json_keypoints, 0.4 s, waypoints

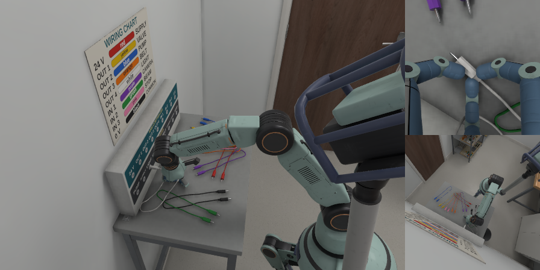R 548 79 4, 6 -32 -95, -15 93 -32, 13, tips 0 -19 130, 12 7 132, -10 5 133. Base. Camera 131 664 829, 35 -68 -64, -89 -45 -2
{"arm": {"points": [540.7, 117.4, 117.2, 550.5, 63.7, 9.1, 545.7, 94.6, -1.6], "thumb": [0.0, -18.9, 129.7], "index": [12.2, 6.8, 132.3], "middle": [-9.7, 4.8, 133.2]}, "base": [0.0, 0.0, 0.000]}

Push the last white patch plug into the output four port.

{"arm": {"points": [540.8, 114.9, 122.5, 549.0, 67.7, 12.1, 546.0, 86.4, 5.6], "thumb": [0.0, -15.4, 130.3], "index": [3.4, 2.1, 127.8], "middle": [-3.2, 2.1, 128.0]}, "base": [0.1, 0.0, 0.000]}
